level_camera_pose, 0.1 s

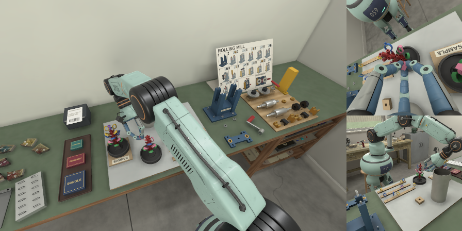R -149 612 444, 40 74 -54, -69 63 36, 0, tips 0 -7 146, 6 4 146, -6 4 146. Base. Camera 735, 0 73 68, 100 0 0
R463653361540574446431563536000t500500500i500500500m500500500 B500500500

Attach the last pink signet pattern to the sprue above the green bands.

R464655360539574445432563537000t500507495i489493493m510494493
